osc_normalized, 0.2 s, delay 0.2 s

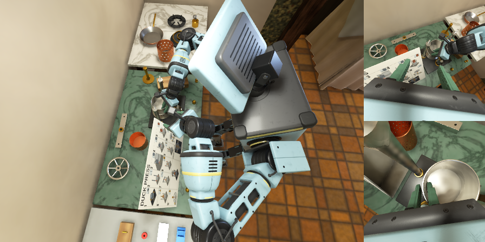R 465 -136 892, 39 24 -89, 52 -85 0, 16. L 411 42 1144, 44 -49 -75, -75 -66 0, 70. Base. Camera 390 316 1801, -3 -37 -93, -100 8 0

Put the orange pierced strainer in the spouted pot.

[-0.004, 0.003, 0.028, 0.000, 0.000, 0.000, 0.51, 0.000, 0.000, 0.000, 0.000, 0.000, 0.000, -0.29, 0.000, 0.000, 0.000]
